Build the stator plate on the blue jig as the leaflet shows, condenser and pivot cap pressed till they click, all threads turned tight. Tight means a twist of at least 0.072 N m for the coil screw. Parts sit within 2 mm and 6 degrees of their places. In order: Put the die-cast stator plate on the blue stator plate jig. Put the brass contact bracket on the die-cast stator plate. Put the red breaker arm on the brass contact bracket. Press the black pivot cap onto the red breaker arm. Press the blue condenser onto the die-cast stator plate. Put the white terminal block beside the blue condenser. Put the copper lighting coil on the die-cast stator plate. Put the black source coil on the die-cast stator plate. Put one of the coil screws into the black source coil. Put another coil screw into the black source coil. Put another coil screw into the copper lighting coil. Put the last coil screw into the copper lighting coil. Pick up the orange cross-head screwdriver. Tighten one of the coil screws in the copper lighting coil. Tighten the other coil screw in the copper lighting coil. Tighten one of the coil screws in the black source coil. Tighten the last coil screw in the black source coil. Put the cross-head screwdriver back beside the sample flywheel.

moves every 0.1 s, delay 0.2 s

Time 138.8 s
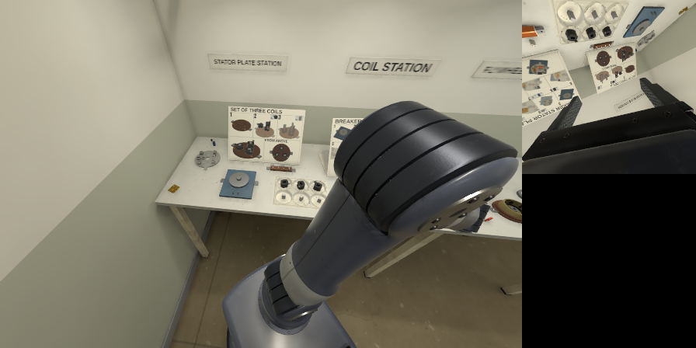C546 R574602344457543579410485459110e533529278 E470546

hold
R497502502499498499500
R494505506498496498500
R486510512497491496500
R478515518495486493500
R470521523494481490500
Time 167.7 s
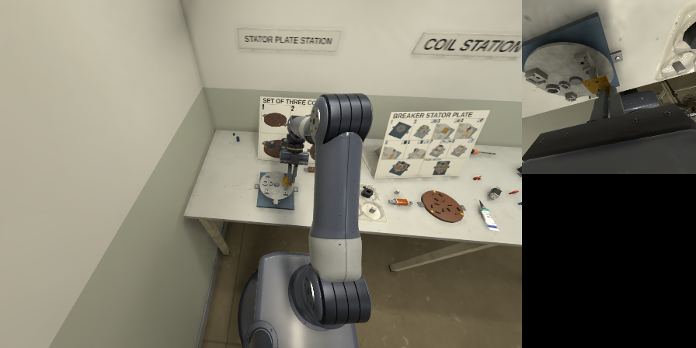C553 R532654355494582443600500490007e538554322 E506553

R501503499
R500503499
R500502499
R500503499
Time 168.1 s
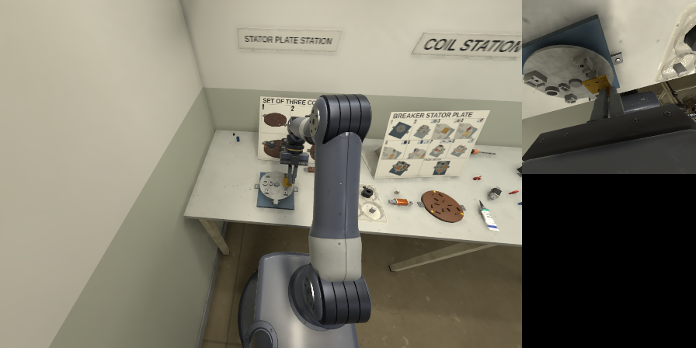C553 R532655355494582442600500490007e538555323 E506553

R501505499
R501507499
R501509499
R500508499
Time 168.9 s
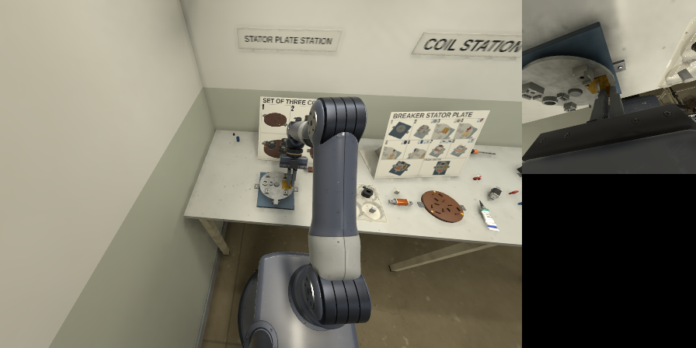C553 R532660355494581442600500490007e538557325 E506553

R500502499500500500509
hold
hold
R501499499
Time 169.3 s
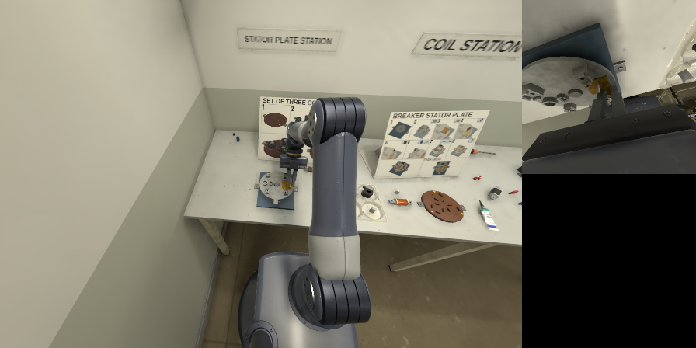C553 R532661355494581442600500490016e538557325 E506553

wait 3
R500497499
R500494499
R501488499
R501482500
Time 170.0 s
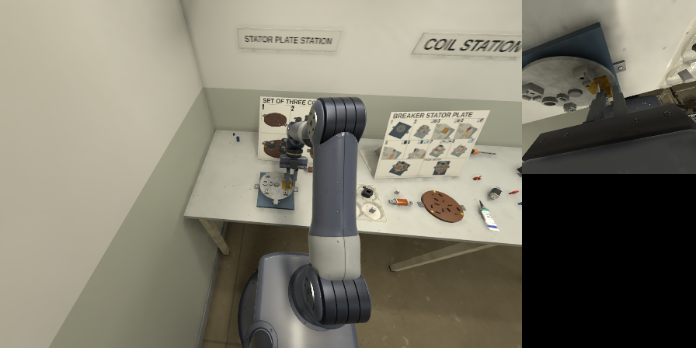C553 R532659355494581442600500490016e538557325 E506553

R501477499
R500477499
R500482499
R500488499
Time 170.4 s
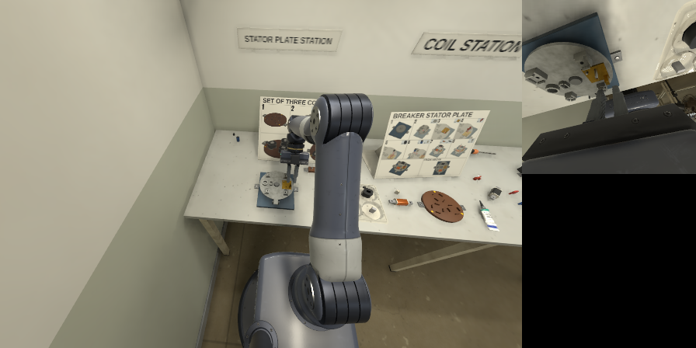C553 R532651355494582442600500490016e538553321 E506553

hold
R501498499
hold
hold
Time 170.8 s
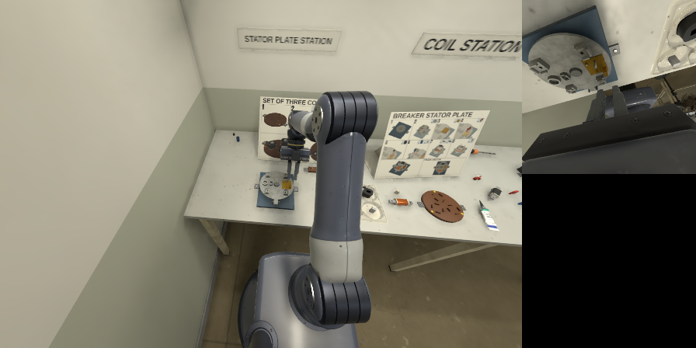C553 R532648355494581442600500490016e538552320 E506553

hold
B500496500
B499489500
B499481500
B498473500
B498465500
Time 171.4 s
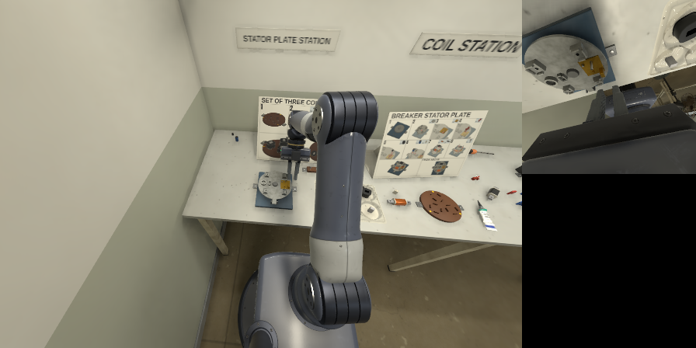C553 R533648355495581442600500490016e539551320 E506553

B497458500
B497452500
B497447500
B496442500
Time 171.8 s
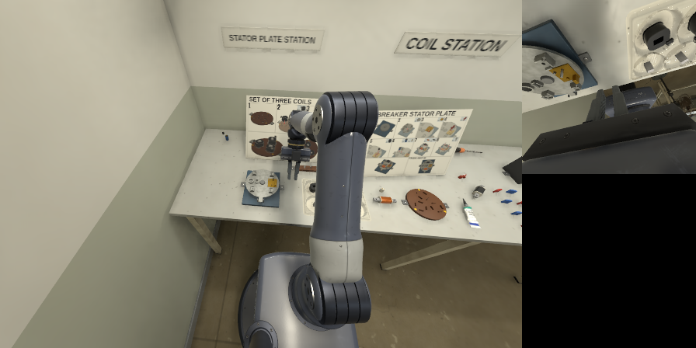C553 R533648355495581442600500490016e539551320 E506553

B496437500
B496433500
B496431500
B495430500
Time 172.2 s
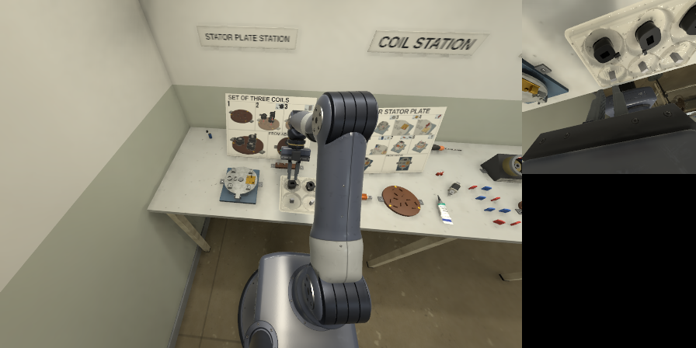C553 R532648355494581442600500490016e535551320 E506553

B495429500
B496429500
B496429500
B496431500
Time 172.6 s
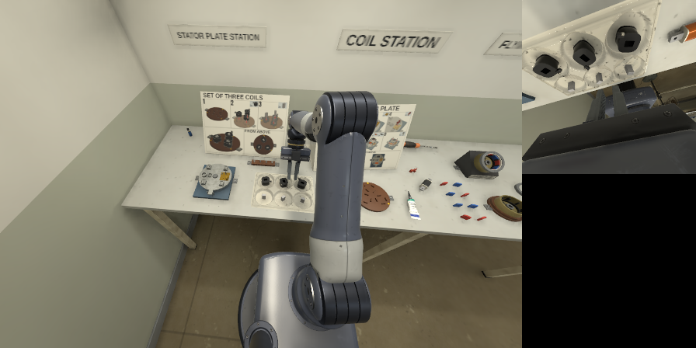C553 R532648355494581442600500490016e538552320 E506553

B496435500
B496438500
B496443500
B496447500
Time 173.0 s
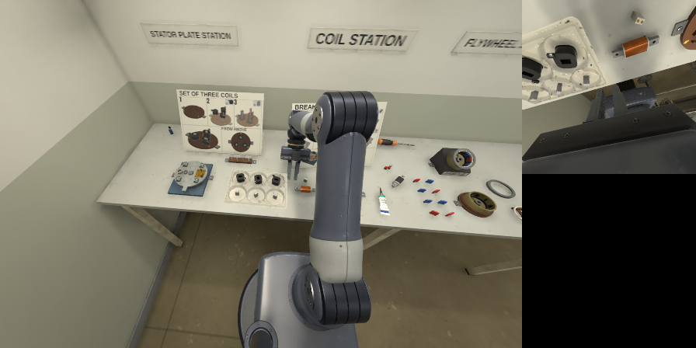C553 R532648355494581442600500490016e535552320 E506553

B497454500
B498462500
B498469500
B498476500
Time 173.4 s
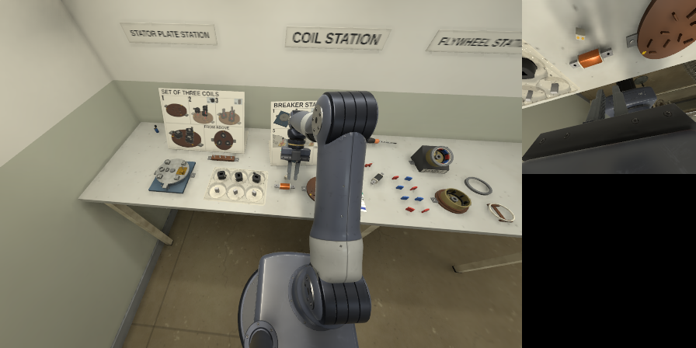C553 R532648355494581442600500490016e538552320 E506553

B499483500
B500492500
hold
hold
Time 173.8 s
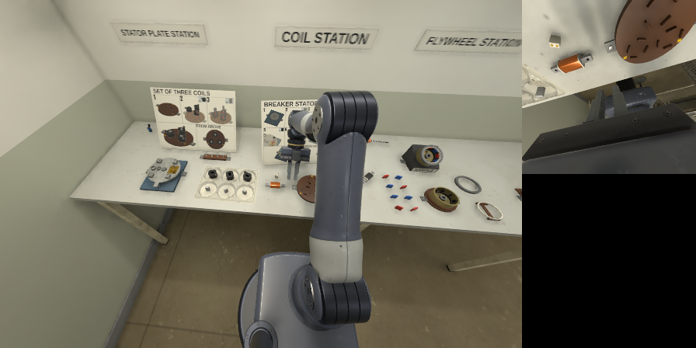C553 R532648355494581442600500490016e538552320 E506553

hold
hold
R503499501503498501512
R507499503506496502500
R513498507512493503500
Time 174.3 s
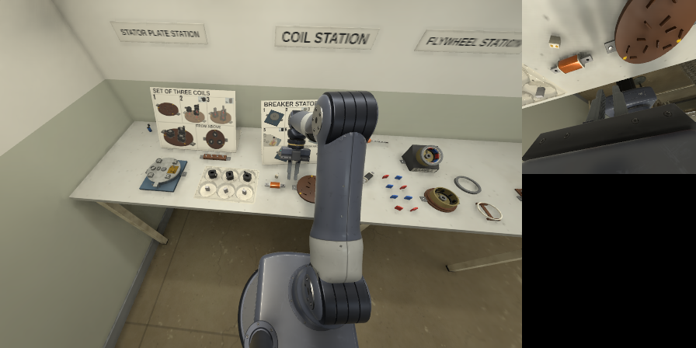C553 R532648355495582443600500491016e539551319 E506553

R518498510517490504500
R522497513521486504500
R525497515523483503500
R527496516524482502500
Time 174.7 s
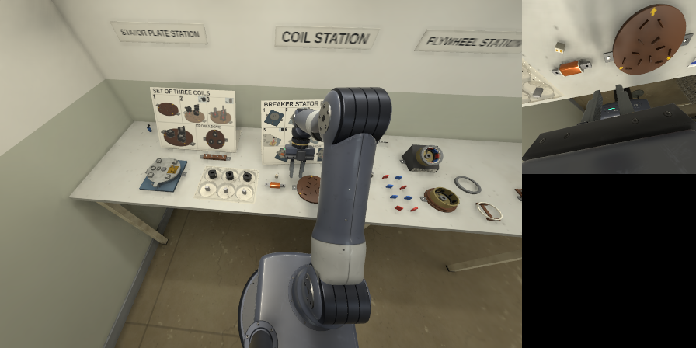C553 R538647359496591459600506504028e541545312 E506553

R527496516525482500500
R527497516525482499500
R527497516523481497500
R532497518520478495500
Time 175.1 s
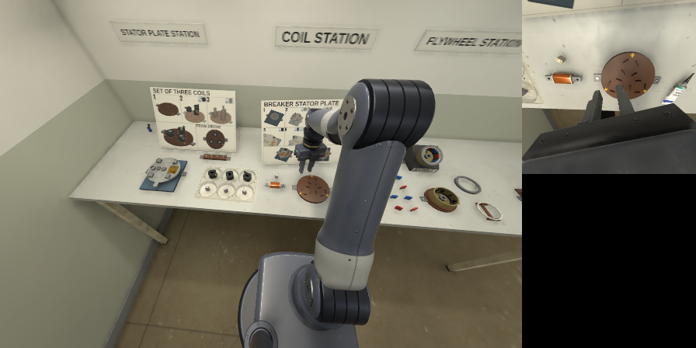C553 R550646366501600494595501532028e545537301 E506553

R538497520516474493500
R547499522510469491500
R553500524505464488500
R556500525500463487500
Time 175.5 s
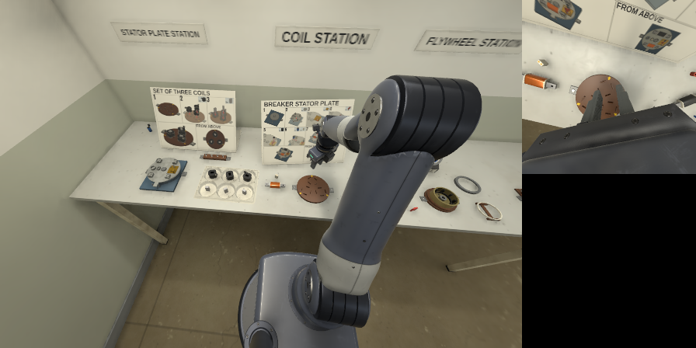C553 R565645375505597522577482562028e550536298 E506553

R558500524497462487500
R560503524493461490500
R560505523489461493500
R557507522487463497500
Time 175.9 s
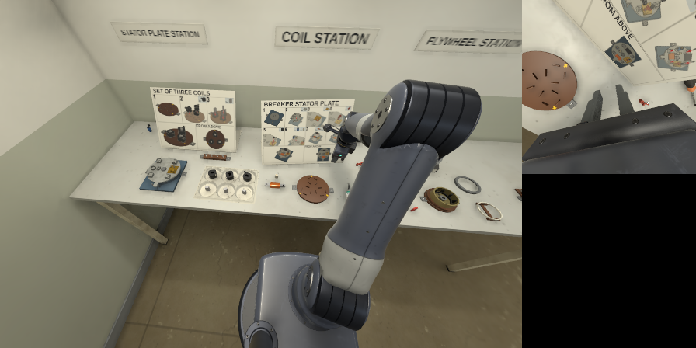C553 R589645385509596525528474592028e561544307 E506553

R551509519486467500500
R541513515487473502500
R532517511490479502500
R519518506494488502500
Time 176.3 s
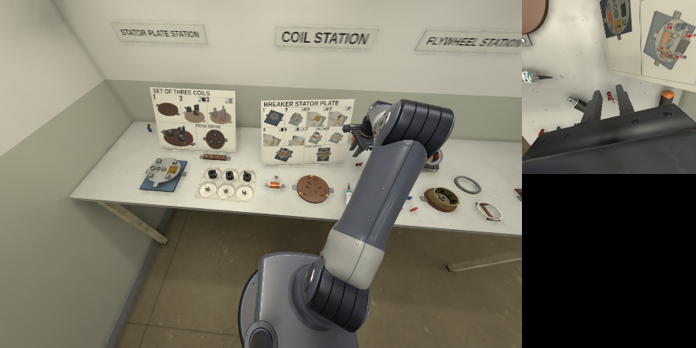C553 R613649394503600508476493597028e576563321 E506553

R508517502498495501500
R501512500
R499508499
R499504500
